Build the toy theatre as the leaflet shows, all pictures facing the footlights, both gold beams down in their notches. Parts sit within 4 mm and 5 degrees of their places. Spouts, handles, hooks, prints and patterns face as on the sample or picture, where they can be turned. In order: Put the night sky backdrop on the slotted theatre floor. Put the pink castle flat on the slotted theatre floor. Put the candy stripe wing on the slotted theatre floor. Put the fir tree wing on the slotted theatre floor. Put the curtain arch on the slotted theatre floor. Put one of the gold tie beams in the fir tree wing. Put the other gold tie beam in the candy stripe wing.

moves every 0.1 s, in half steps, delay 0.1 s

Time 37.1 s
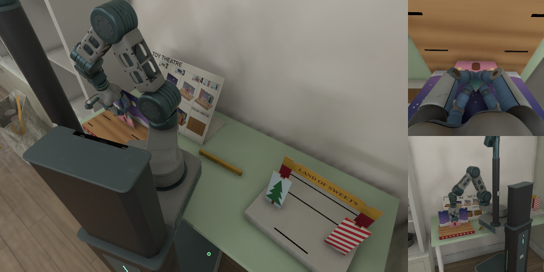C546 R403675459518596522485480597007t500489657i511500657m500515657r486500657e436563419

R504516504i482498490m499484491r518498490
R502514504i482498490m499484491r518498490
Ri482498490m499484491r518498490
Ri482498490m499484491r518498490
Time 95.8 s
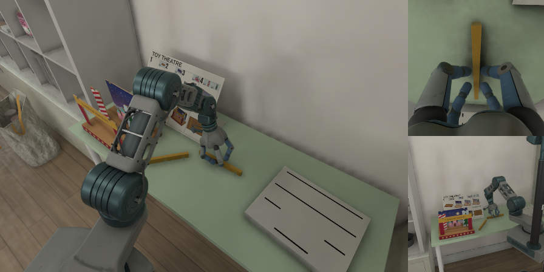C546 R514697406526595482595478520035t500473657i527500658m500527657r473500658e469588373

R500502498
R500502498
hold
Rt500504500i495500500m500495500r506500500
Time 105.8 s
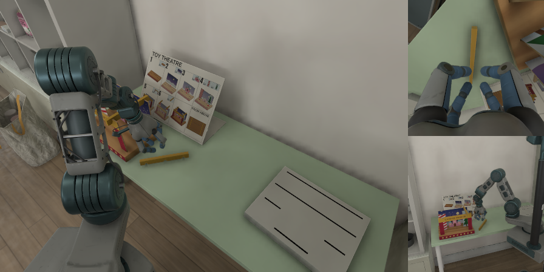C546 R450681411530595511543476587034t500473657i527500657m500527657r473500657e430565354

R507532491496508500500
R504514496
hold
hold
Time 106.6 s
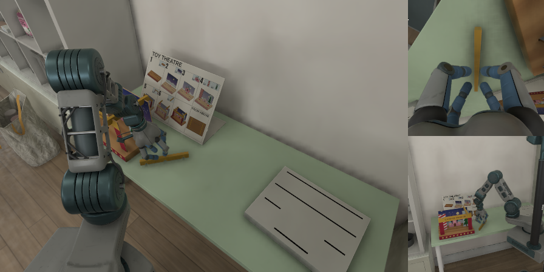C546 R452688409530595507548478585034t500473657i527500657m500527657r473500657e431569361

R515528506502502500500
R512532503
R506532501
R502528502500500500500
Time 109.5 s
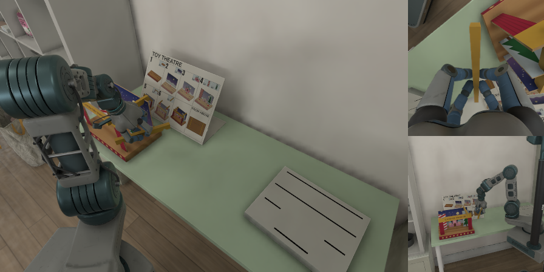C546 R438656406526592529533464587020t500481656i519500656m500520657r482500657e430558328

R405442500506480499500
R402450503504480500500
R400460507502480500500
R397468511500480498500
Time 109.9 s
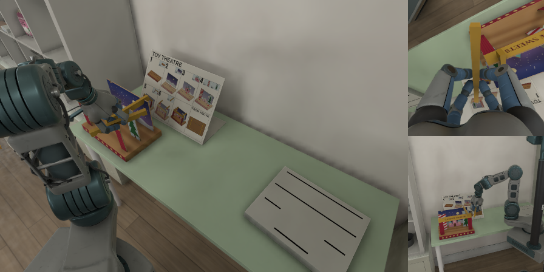C546 R419642406521591537520459589020t500481656i519500656m500520657r482500657e427558320

R399474511498482498500
R407478510498482498500
R433484509500486498500
R458492507500492498500
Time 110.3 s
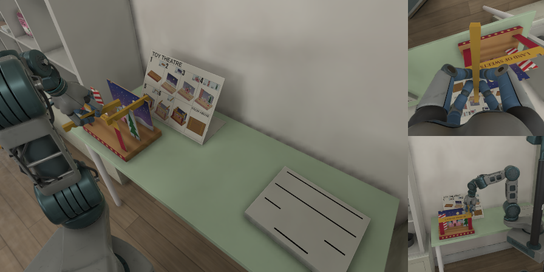C546 R397636408517591539507460591020t500481656i519500656m500520657r482500657e418558324

R482496502
hold
Rt500503499i495500498m500494497r507500497
R500500500
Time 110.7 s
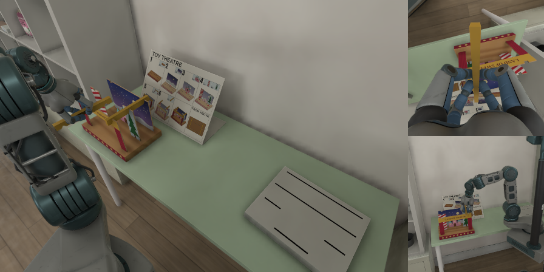C546 R391635408516591539503460592020t500481656i519500656m500520657r482500657e415558325

hold
B507500500
B518500500
B531500500
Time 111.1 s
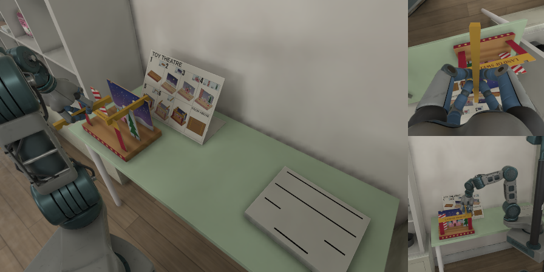C546 R392635410516590539503460591020t500480656i520500656m500520657r481500657e416558326

B542500499
B551500499
B557500499
B560500500
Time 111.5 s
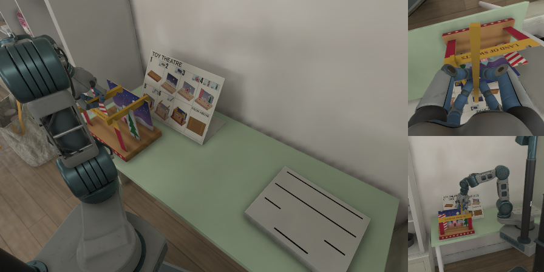C546 R399635429516591539503460592020t500480656i520500656m500520657r481500657e421558343

B561500500
B560500500
B555500499
B547500499
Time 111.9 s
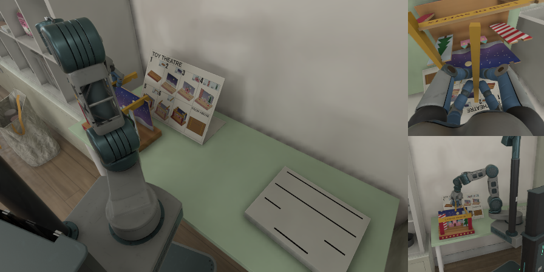C546 R407635455516591539503460592020t500480656i520500656m500520657r481500657e430558369

R500498498 B538500500
B527500500
B514500500
hold
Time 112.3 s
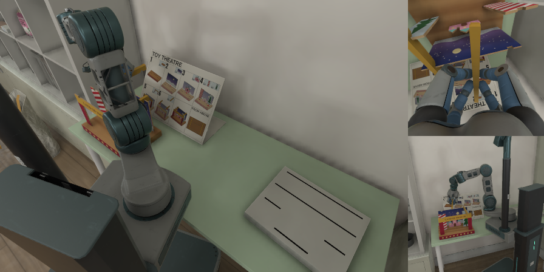C546 R413636470516591539503460592020t500481656i520500656m500520657r481500657e436558385

hold
hold
hold
hold
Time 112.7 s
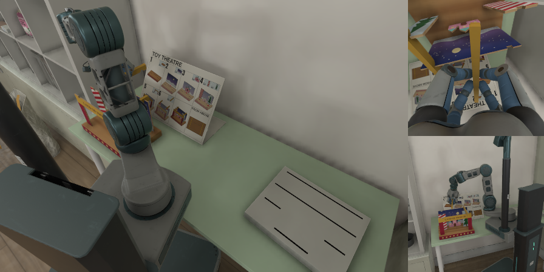C546 R413635470516591539503460592020t500480656i520500656m500520657r481500657e436558386

hold
R486498500500498500500
R468498501498494498500
R436498503493490495500
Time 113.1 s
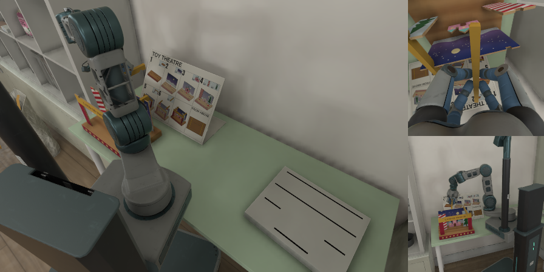C546 R411635470516591539502460592020t500480656i520500656m500520657r481500657e436558386

R412500502491488493500
R396502501487486493500
R391508500485486494500
R400522501483488494500t500504498i494499497r507499497
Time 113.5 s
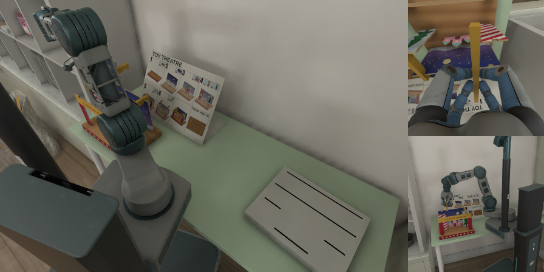C546 R391635470517593533492468594020t500480656i520500656m500520657r481500657e423560393

R412532502485492494500t500505498i492499497m500492497r509499496
R446536502489496495500t500505497i491499496m500491496r510499495
R478532500t500506497i491499496m500490496r510499495
R498518500t500505498i492499496m500492496r509499496
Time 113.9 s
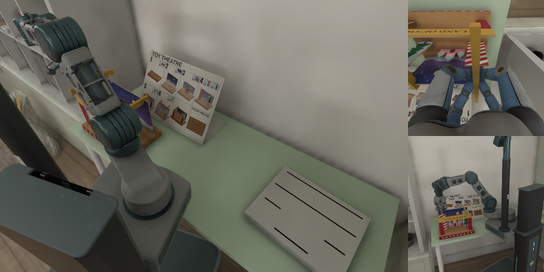C546 R376641469520595525486477596020t500481656i519500656m500520657r481500657e405569401

Rt500505498i491499496m500490496r510499496
Rt500504498i493499496m500492496r508499496
Rt500503499i495499498m500494498r507499497
Ri495499498r507499497
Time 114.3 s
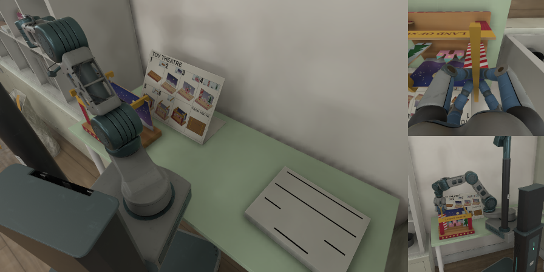C546 R376644469519595525486478596020t500481656i519500656m500520657r481500657e405569401

Ri495499498r507499497
R500506500i494499497r507499497
R502514500500502498500
R502520500
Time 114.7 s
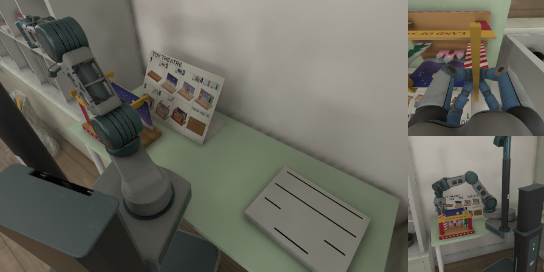C546 R376645469520595525486477596020t500481656i520500656m500520657r481500657e405569401

R500518498i494499498r507499497
R502514500i494499498r507499497
R502512500i494499498r507499497
R500510500i494499497r507499497
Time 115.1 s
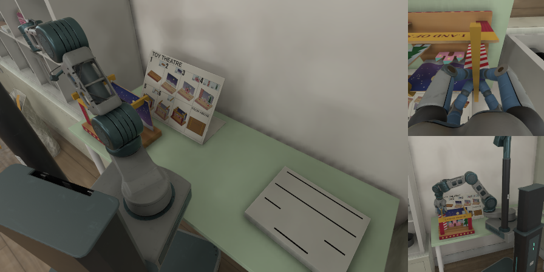C546 R376648469520595525487478597020t500481656i520500656m500520657r481500657e405569402

Ri494499497r507499497
Ri494499497r507499497
R500500500i494499497r507499497
Ri494499497r507499497
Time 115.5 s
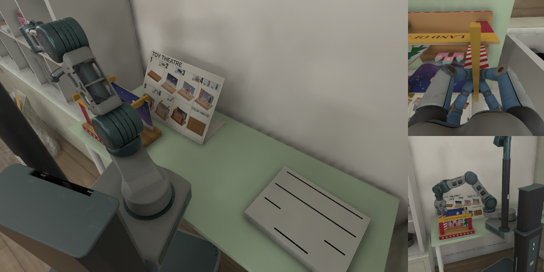C546 R376649469520595525487478597020t500481656i520500656m500520657r481500657e405569402

R500502500i495499497r507499497
R500506500i495499498r507499497
R500508498i494499498r507499497
R500506498i494499498r507499497
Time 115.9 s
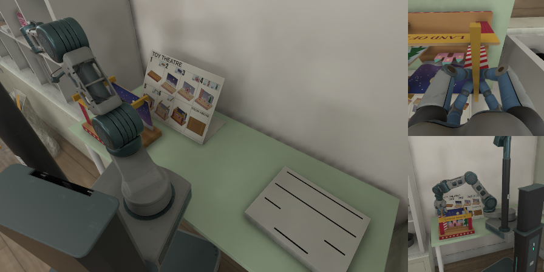C546 R376650469520595525487478597020t500481656i520500656m500520657r481500657e405570402

R500504498i494499497r507499497
R502506500i494499497r507499497
R502508502i494499497r507499497
R502508504i494499497r507499497
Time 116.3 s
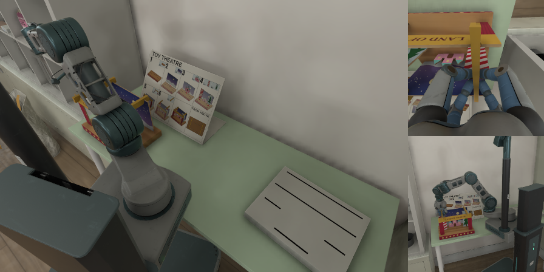C546 R376652469520595525487478597020t500481656i520500656m500520657r481500657e405570402

R502506502i494499498r507499497
R502502502i495499498r507499497
Ri494499497m501493496r507499496
Rt500504498i493499496m501492496r509498496
Rt500505497i492498496m501491495r510498495
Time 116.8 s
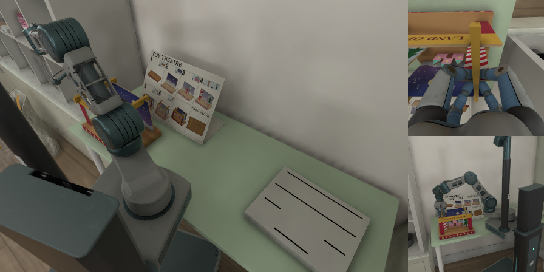C546 R376653470520595525487478597020t500481656i519500656m500520657r481500657e405570403

Rt500503499i496499498m500495498r505499498
Rt500500501i500500501m500500501r500500501
Rt500497500i502500500m500502500r497500500
Rt500495500i504500500m500504500r496500500
Rt500489500i511500500m500511500r487500500
Rt500486501i515500501m500515500r484500500
Rt500491501i510500501m500510500r489500500
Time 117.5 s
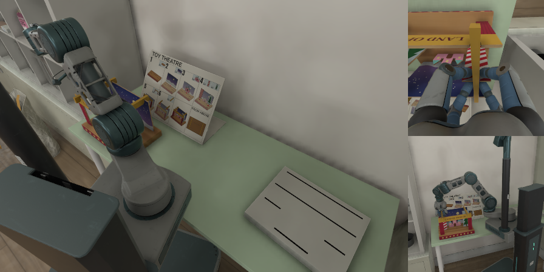C546 R376653470520595525487478597031t500475656i524500656m500525657r476500657e405570403

hold
hold
hold
R500492500
R500480500r501500500
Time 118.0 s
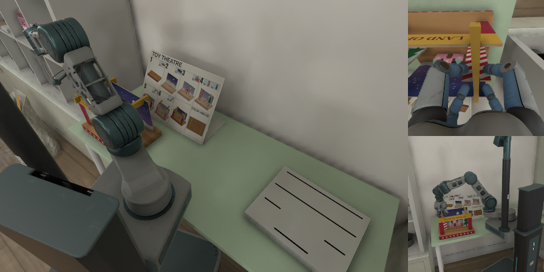C546 R376653470520595525487478597050t500466657i534500657m500535657r465500657e405570403

R502456498500500502500
R502430496500500504500
R507422491503498512500
R514436480508496521500
